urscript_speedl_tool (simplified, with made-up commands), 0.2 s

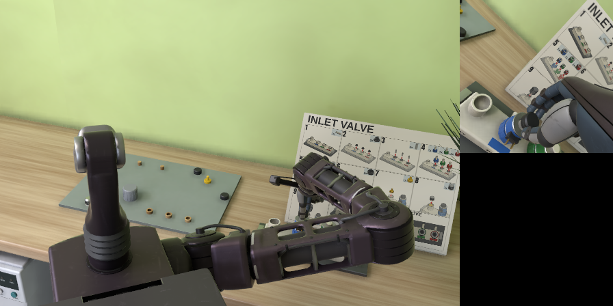R 217 760 1024, 0 100 0, 28 0 96, 18, tips 12 23 105, 20 53 106, 5 54 105, -9 36 47, -18 35 42. Base. Camera 877, 2 51 86, 100 -5 0

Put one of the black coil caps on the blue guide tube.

speedl(in_tool([0.002, -0.001, 0.015, 0.00, 0.00, 0.00]), a=5)
rq_move(245)
set_thumb([0.000, 0.000, 0.000])
set_index([0.000, 0.000, 0.000])
set_middle([0.000, 0.000, 0.000])
set_ring([0.000, 0.000, 0.000])
set_little([0.000, 0.000, 0.000])
set_base([0.000, 0.000, 0.00])
